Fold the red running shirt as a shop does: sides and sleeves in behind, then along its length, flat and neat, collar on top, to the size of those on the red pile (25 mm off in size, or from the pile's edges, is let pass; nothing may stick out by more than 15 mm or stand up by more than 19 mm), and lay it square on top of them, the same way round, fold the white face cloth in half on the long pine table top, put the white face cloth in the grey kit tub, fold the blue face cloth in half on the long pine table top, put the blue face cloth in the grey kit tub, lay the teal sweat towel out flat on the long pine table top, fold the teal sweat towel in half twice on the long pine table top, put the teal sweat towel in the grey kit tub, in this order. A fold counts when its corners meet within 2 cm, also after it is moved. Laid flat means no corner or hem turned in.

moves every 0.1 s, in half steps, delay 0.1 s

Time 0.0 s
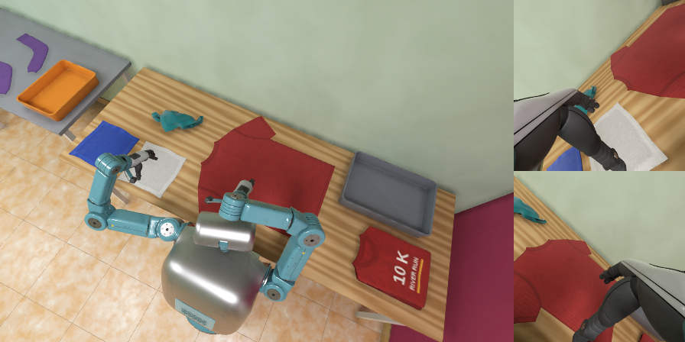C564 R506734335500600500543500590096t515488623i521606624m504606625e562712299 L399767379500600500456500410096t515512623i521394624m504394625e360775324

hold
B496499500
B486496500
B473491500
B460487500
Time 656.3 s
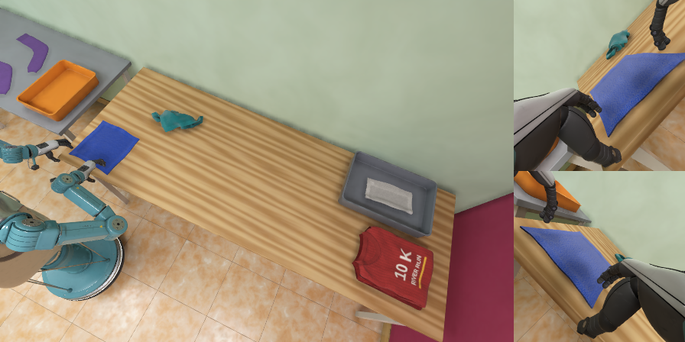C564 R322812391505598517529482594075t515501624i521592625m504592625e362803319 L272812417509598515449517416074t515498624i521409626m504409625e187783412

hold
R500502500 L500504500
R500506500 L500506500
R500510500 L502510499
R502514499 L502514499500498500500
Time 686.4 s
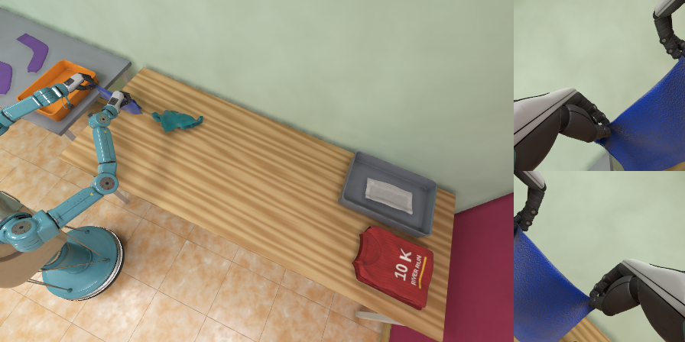C564 R359765472519577560523437574000t516540624i522552625m505543621e357768358 L311765494533577554460563434000t516461625i523446627m503449626e222762421

R506496513502500499500 L506498513502502499500
L501498506
hold
hold
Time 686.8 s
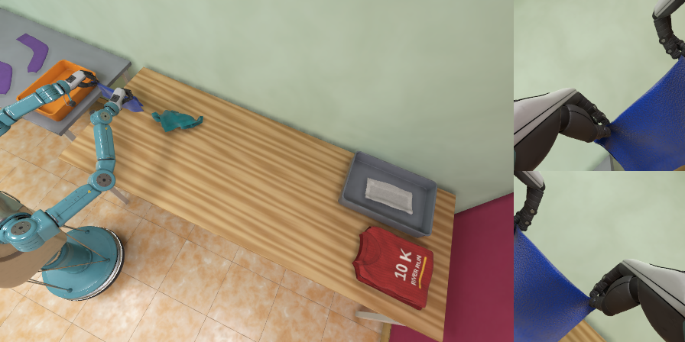C564 R361764476520577561523436573000t516540624i522552625m505543621e355766360 L312764498534577555459564435000t516461625i523446627m503449626e224761421

R500500500 L500500500
hold
hold
B500498500
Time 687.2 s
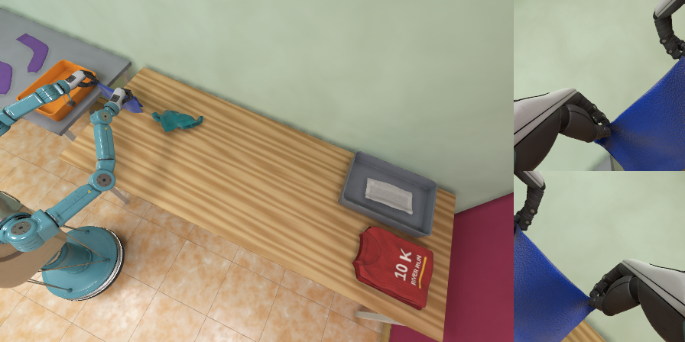C564 R360764476520577561523436573000t516540624i522552625m505543621e355766360 L312764498534577555460564435000t516461625i523446627m503449626e224761421

B501494500
B502487500
B503480500
B505474500
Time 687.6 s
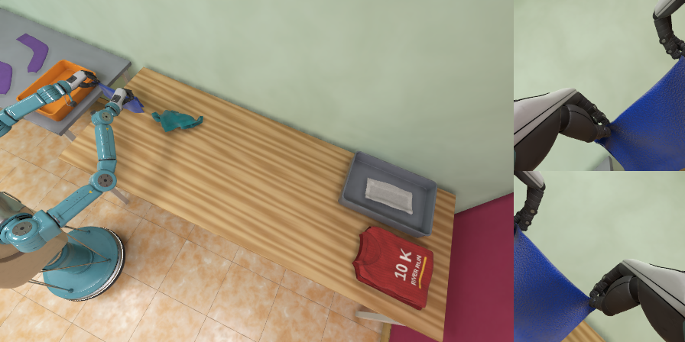C564 R363764475520577561523436573000t516540624i522552625m505543621e358766359 L314764497534576555460564435000t516461625i523446627m503449626e227761420

B506469501
B506464501
B506459500
B507454500
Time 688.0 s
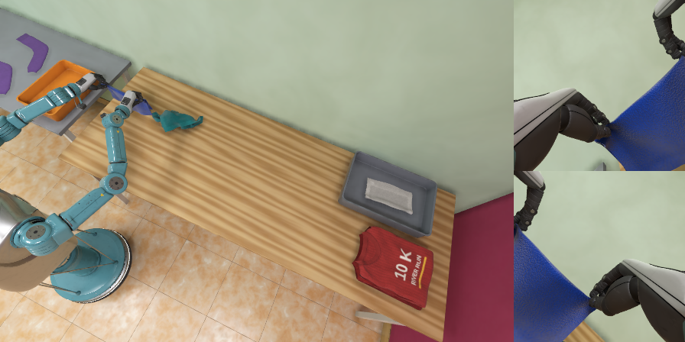C564 R375764472520577561523436573000t516540624i522552625m505543621e371766356 L327764494534577555460564435000t516461625i523446627m503449626e239761416

B509449501
B510445501
B510442501
B510439501
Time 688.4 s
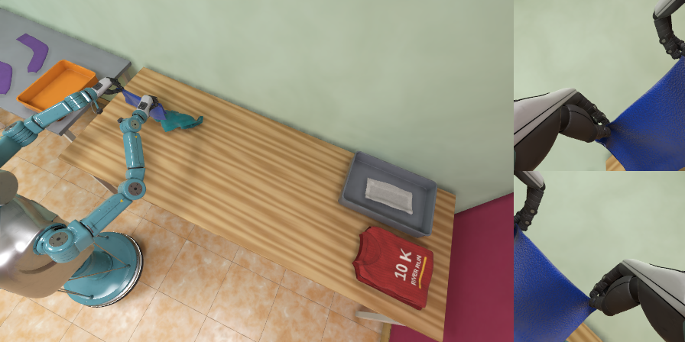C564 R397764466520577561523436573000t516540624i522552625m505543621e392766350 L348764488534577555460564435000t516461625i523446627m503449626e261761411

B510435501
B511433500
B512431500
B512429501
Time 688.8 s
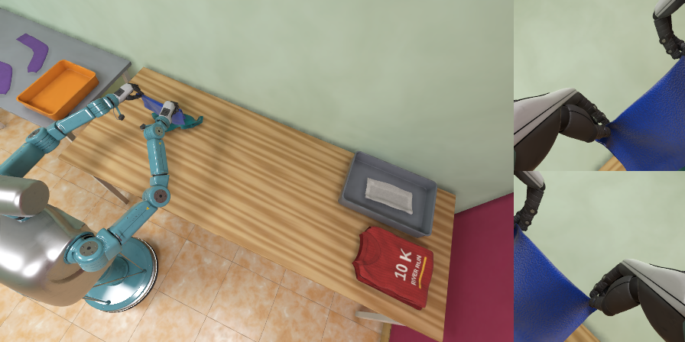C564 R420764460520577561523436573000t516540624i522552625m505543621e419766343 L372764482534576555460564435000t516461625i523446627m503449626e288761403

B512428501
B512428501
B512428501
B512429501
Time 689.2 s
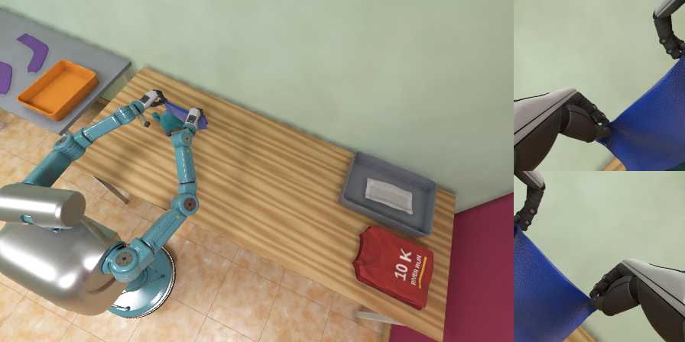C564 R454764451519577561523436573000t516540624i522552625m505543621e450766335 L406764473534576555460564435000t516461625i523446627m503449626e318761395

B512430501
B511431501
L500500500 B511433501
B511436500
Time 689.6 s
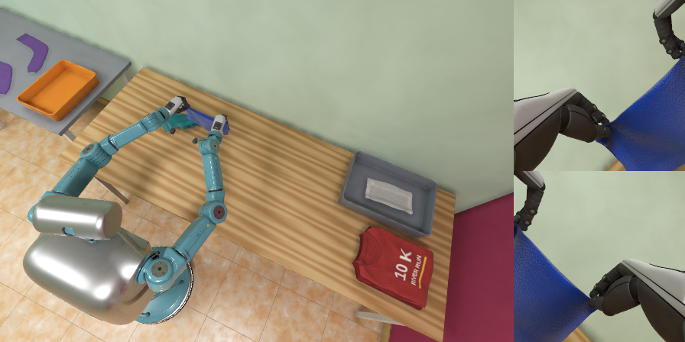C564 R481764444519577561522436573000t516540624i522552625m505543621e480766328 L432764466533577555460564435000t516461625i523446627m503449626e348761387

B510439500
B509442501
B509445501
B509450501
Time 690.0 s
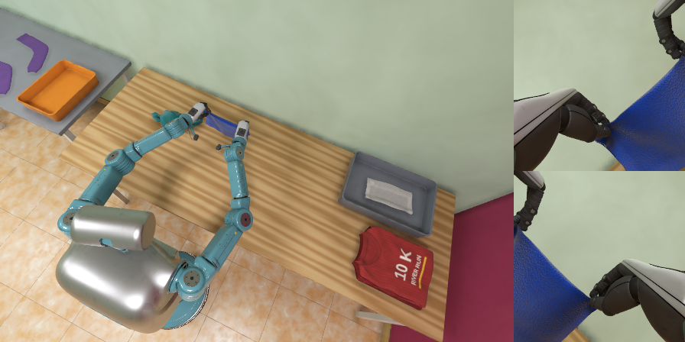C564 R511764437519577561522436573000t516540624i522552625m505543621e507766321 L462764458533577555460564435000t516461625i523446627m503449626e375761380

B508455500
B507460500
B506465500
B505470501
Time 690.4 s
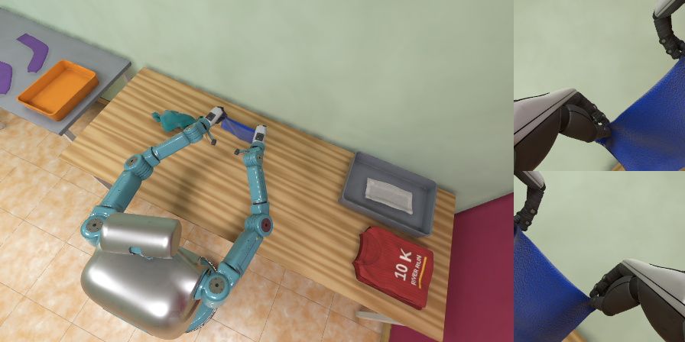C564 R530764432519577561522436573000t516540624i522552625m505543621e527766316 L482764453533577555460564435000t516461625i523446627m503449626e395761375

B504475501
B503481500
B502488500
B501494500
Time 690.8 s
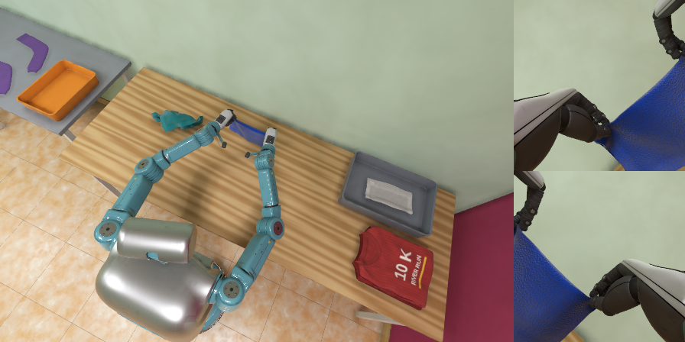C564 R541764429519577561522436573000t516540624i522552625m505543621e538766313 L493764450533577555460564434000t516461625i523446627m503449626e406761372

B500497500
B501494500
B502489500
B503482500
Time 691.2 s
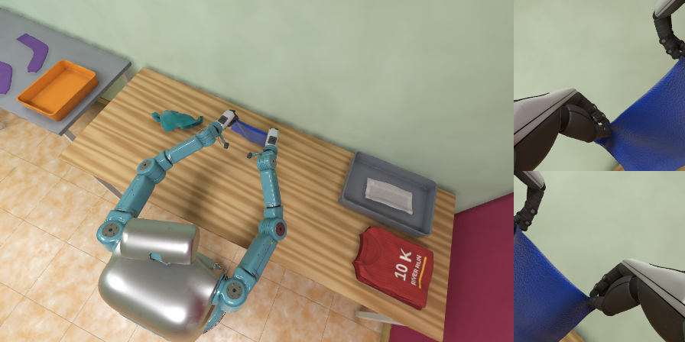C564 R543764428519577561522436573000t516540624i522552625m505543621e540766312 L494764450533576555461564434000t516461625i523446627m503449626e408761371

B504476500
B505470501
B506464501
B506459501
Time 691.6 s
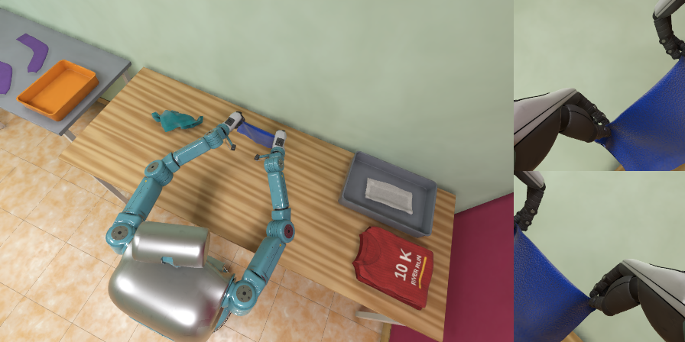C564 R553764426519577561522436573000t516540624i522552625m505543621e550766310 L504764447533576555461564434000t516461625i523446627m503449626e417761369

B507454500
B508450500
B509446501
B510442501
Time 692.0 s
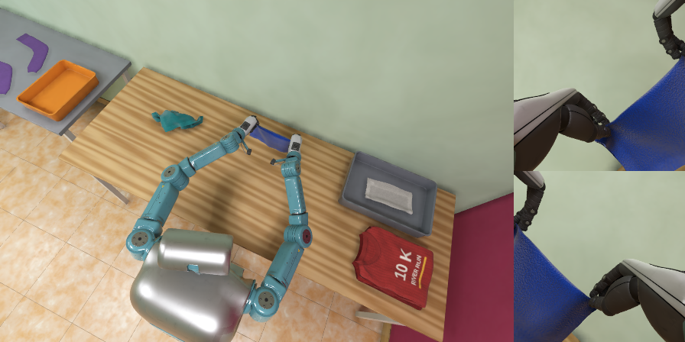C564 R572764421519577561522436573000t516540624i522552625m505543621e569766305 L523764442533576555461564434000t516461625i523446627m503449626e437761364

B510439501
B510436501
B511433501
B512431501
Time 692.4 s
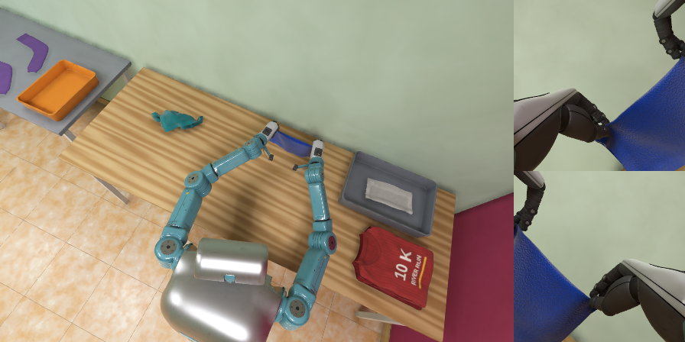C564 R597764415519577561522436574000t516540624i522552625m505543621e595766299 L549764436533577555461564434000t516461625i523446627m503449626e462761357

B512429501
B511428501
B511428502
B512428502
